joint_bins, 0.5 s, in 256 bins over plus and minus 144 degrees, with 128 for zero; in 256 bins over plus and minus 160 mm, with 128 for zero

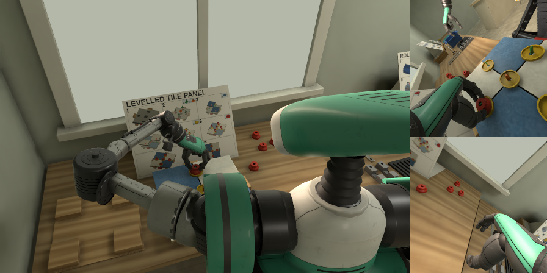R joints 133 87 -122 132 -111 63 -136, 441 -276 156, 0 1 -100, 99 10 0, 64, tips 15 7 124, 24 86 126, 7 87 125, -10 41 66, -22 39 59. L joints 104 66 -107 95 127 -64 -73, 476 249 84, 2 1 -100, -1 100 1, 23, tips 15 -27 124, 24 -65 125, 6 -65 125, -10 -42 56, -22 -41 51. Torso joints 250. Base. Camera -300 258 798, 80 -4 -60, -6 -100 0

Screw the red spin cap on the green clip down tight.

128 128 128 128 128 128 128 171 128 128 128 128 128 128 128 128 128 128 128 128 128 128 128 127 110 128 111 126 99 85 21 128 128 128 128 128 128 128 128 128 128 128 128 128 128 128 128 128 128 128
